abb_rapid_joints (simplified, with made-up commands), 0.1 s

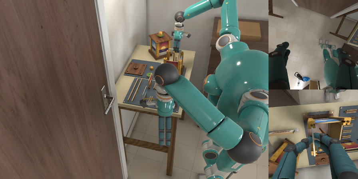R joints 62 126 -77 110 -62 61 99, 280 -550 164, 3 9 -100, 26 96 9, 0, tips 0 -8 145, 12 7 147, -12 8 146. L joints 110 90 -61 98 -65 115 -49, 398 351 417, 0 -1 -100, 0 -100 1, 126, tips 0 75 145, 12 -74 147, -12 -74 147. Torso joints 466. Base. Camera 430 937 1111, 9 -74 -66, -100 -7 -5
T_ROB_R: MoveAbsJ [62.3,125.7,-76.8,109.8,-61.9,61.3,99.3], v10, fine, tool0;
T_ROB_R: g_MoveTo 0.0;
T_ROB_R: Set_thumb [0.0,-8.5,145.2];
T_ROB_R: Set_index [11.5,7.2,146.8];
T_ROB_R: Set_middle [-11.5,7.9,146.3];
T_ROB_L: MoveAbsJ [110.2,89.9,-61.2,98.4,-65.1,115.0,-48.9], v10, fine, tool0;
T_ROB_L: g_MoveTo 126.1;
T_ROB_L: Set_thumb [0.0,75.1,145.4];
T_ROB_L: Set_index [11.5,-74.0,146.6];
T_ROB_L: Set_middle [-11.5,-74.0,146.6];
Set_torso [465.9];
Set_base [0.0,0.0,0.0];

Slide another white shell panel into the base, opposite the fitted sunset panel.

T_ROB_R: MoveAbsJ [60.7,123.7,-79.1,109.3,-62.1,57.0,98.4], v150, fine, tool0;
T_ROB_R: Set_thumb [0.0,4.6,139.0];
T_ROB_R: Set_index [11.5,-3.2,142.4];
T_ROB_R: Set_middle [-11.5,-0.6,142.9];
T_ROB_L: MoveAbsJ [110.2,89.8,-61.2,98.4,-65.1,115.1,-48.9], v10, fine, tool0;
Set_base [-0.1,0.1,0.0];
